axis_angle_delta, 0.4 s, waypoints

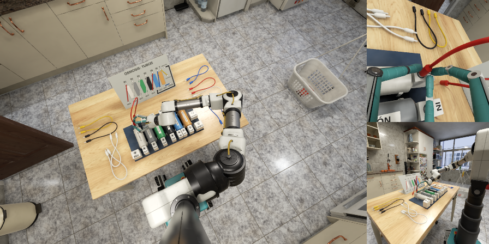R 536 89 87, 47 68 -56, 84 -54 6, 15, tips 0 -19 199, 7 9 197, -7 8 197. Base. Camera 46 -32 1121, 32 -16 -93, -44 -90 0

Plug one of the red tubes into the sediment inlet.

position: -0.3 0.5 2.7; rotation: -0.83 0.56 0.00 20.7; gripper: 2.2; thumb: 0.0 0.0 0.0; index: 0.7 0.0 0.2; middle: -0.7 0.1 0.2
base: 0.0 0.0 0.0
